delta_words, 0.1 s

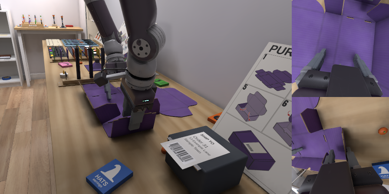R -23 273 466, -13 96 26, 43 29 -85, 40. L -72 298 684, 24 85 -48, -89 0 -45, 90. Base. Camera 318, 3 40 91, 100 -6 0

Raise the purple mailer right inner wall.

R right 2 down 8 away 1 tipaway 2 tipleft 1 close 1 L left 2 down 16 near 3 cw 1 tipleft 1 open 1 B500500500
